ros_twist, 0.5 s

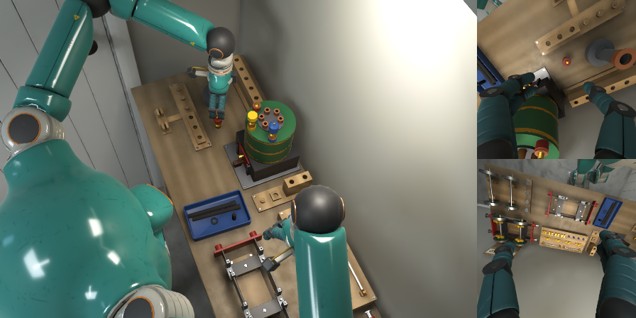R 295 -303 405, 1 0 -100, 0 100 0, 126, tips 0 -75 146, 12 74 147, -12 74 147. L 486 201 168, -1 1 -100, 72 70 0, 75, tips 0 51 146, 12 -41 147, -12 -40 146. Base. Camera 30 -445 1277, 31 38 -87, 80 -61 2

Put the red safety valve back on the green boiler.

right_twist: {linear: {x: 0.000, y: 0.000, z: 0.000}, angular: {x: 0.00, y: 0.00, z: 0.00}}
right_gripper: {position: 0.126}
right_thumb: {thumb_x: 0.000, thumb_y: 0.000, thumb_z: 0.000}
right_index: {index_x: 0.000, index_y: 0.000, index_z: 0.000}
right_middle: {middle_x: 0.000, middle_y: 0.000, middle_z: 0.000}
left_twist: {linear: {x: 0.019, y: 0.058, z: -0.146}, angular: {x: 0.01, y: -0.03, z: 1.25}}
left_gripper: {position: 0.043}
left_thumb: {thumb_x: 0.000, thumb_y: -0.032, thumb_z: 0.000}
left_index: {index_x: 0.000, index_y: 0.022, index_z: 0.000}
left_middle: {middle_x: 0.000, middle_y: 0.017, middle_z: 0.000}
cmd_vel: {linear: {x: 0.000, y: 0.000}, angular: {z: 0.000}}
